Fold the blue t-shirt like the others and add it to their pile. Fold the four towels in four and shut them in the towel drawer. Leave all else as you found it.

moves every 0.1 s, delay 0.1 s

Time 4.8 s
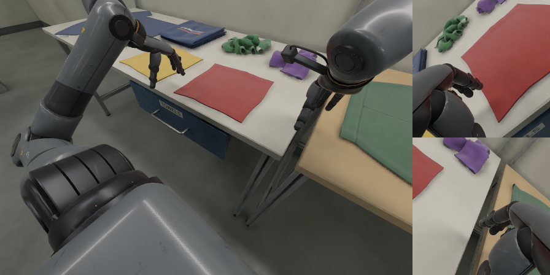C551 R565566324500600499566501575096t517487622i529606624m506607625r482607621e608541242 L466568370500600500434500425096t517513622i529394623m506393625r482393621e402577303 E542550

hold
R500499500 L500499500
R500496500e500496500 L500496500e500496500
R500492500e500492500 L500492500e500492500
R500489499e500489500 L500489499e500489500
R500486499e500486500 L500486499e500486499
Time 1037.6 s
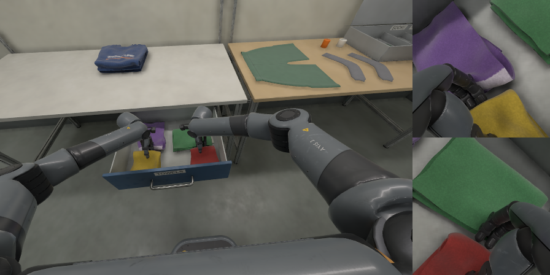C553 R492670364507586450490550586044t517516624i526577624m506577624r485577621e553574313 L427670356506587451511450414046t517484624i526423624m506421625r485423621e397583278 E495552

R500495502501500501500 L500496501501500500500m500502500
R500495502501500500500 L500496502501500500500
R500493502502500500500 L500494503502500500500
R500491503502500500500 L500491503502500501500
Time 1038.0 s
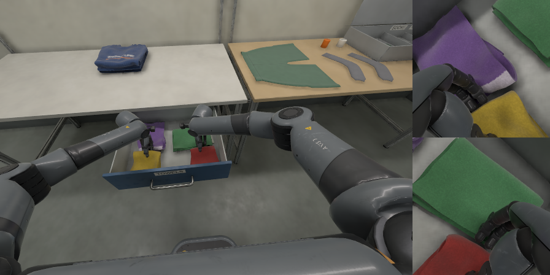C553 R492668365506587452490549587044t517516624i526577624m506577624r485577621e555572313 L427668357506588452511452413044t517484623i526423624m506423625r485423621e396582278 E495552

R500487504503500500500 L499487503503500501500
R499483504503500501500 L500482504503500500500
R499480503504500501500 L500480502503500500500
R500477500504500500500 L501478500504500500500
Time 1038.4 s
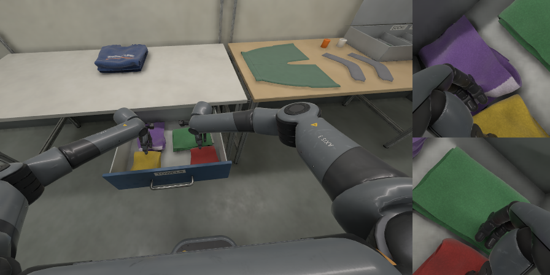C553 R492662367505590456489544589044t517516624i526577624m506577624r485577621e558569314 L427661359506590456511456411044t517484623i526423624m506423625r485423621e394580276 E495552

R500476498503500500500e512483503 L500477498503500500500
R500476496503500501500e511483504 L500476496503500500500
R501476496503500501500 L501476496503500501500
R501477495502500500500 L501477495502500501500
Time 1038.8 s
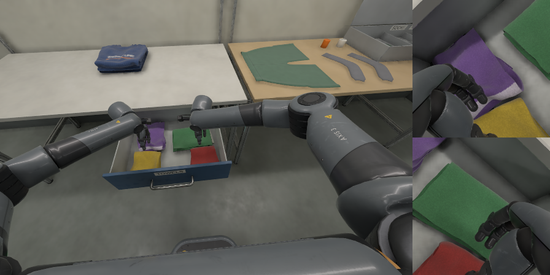C553 R492651366505592461489539591044t517516624i526577624m506577624r485577621e564562316 L427651358505592461512461409044t517484623i526423624m506423625r485423621e389576273 E495552

R501477495501500500500 L501477495501500500500
R501478495 L501478494
R500477494 L502478494
R500478493 L501478493500500500500
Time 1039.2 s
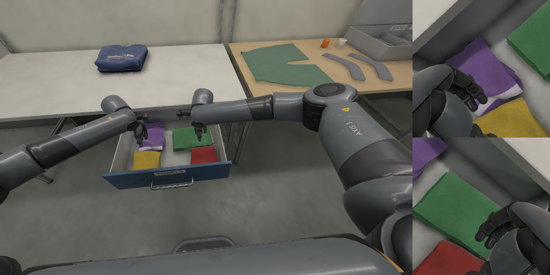C553 R493641364504593463489537592044t517516624i526577624m506577624r485577621e569556316 L427641355504593463512463408044t517484623i526423624m506423625r485423621e385571270 E495552

R501480493 L501480493e493487495
R501482493 L501483493
R501486494 L500486495
R501491496 L501491496
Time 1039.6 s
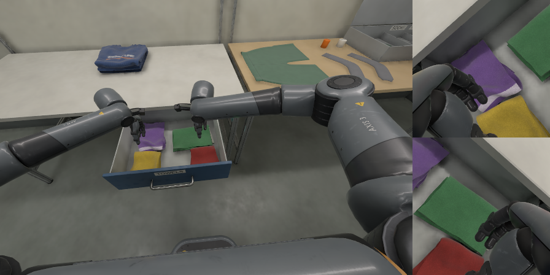C553 R493633361504593463489538592044t517516624i526577624m506577624r485577621e572553315 L428633353504593463512463408044t517484623i526423624m506423625r485423621e383567268 E495552

R501495498 L501495498
L500498499
hold
hold
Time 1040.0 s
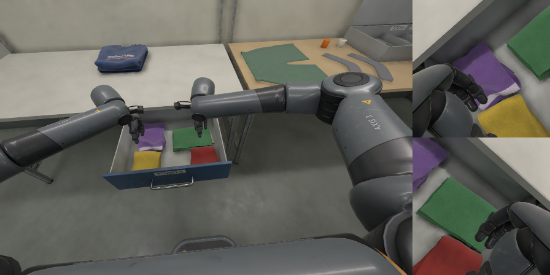C553 R493631360505593462489538592044t517516624i526577624m506577624r485577621e572552315 L428631352504593463512463408044t517484623i526423624m506423625r485423621e382566268 E495552

R498502501502497500500
R497504502503495501500e500500500
R497507503504493502500e502501499
R497508504505491503500e503504499
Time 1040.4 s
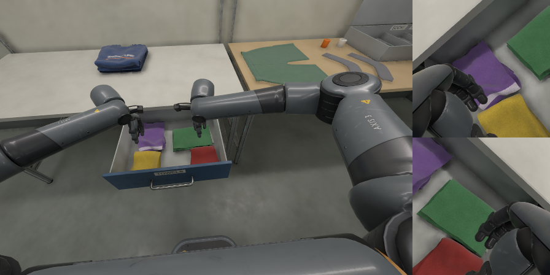C553 R492633361506594466482534592044t517516624i526577624m506577624r485577621e572552315 L428631352504593463512463408044t517484623i526423624m506423625r485423621e383566268 E495552

R496510505506489504500e503506499
R495512505506488504500
R495512506507488504500
R495512505507488504500
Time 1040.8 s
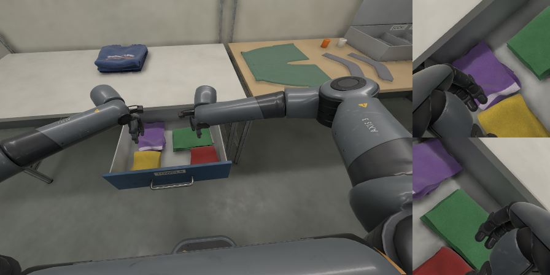C553 R490638364505597476464524590044t517516624i526577624m506577624r485577621e574555315 L428631352504593463512463408044t517484623i526423624m506423625r485423621e382566268 E495552

R495512506507488504500
R496512506507488504500
R495512505507488504500
R496512505507488504500
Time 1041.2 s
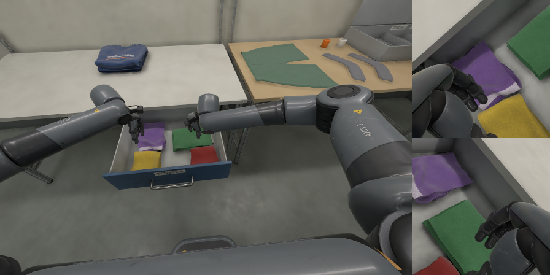C553 R488643367503599487447513584044t517516624i526577624m506577624r485577621e575559314 L428631352504593463512463408044t517484623i526423624m506423625r485423621e382566268 E495552

R495512506507488504500
R496512506506488504500
R496512506506488504500
R496512505507488504500
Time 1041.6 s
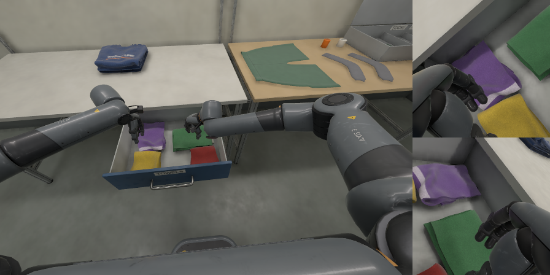C553 R486648370499600497432502573044t517516624i526577624m506577624r485577621e575564313 L428631352504593463512463408044t517484623i526423624m506423625r485423621e382566268 E495552

R496511505507489504500
R496509505505490503500
R497508504504492502500
R498505503503495502500
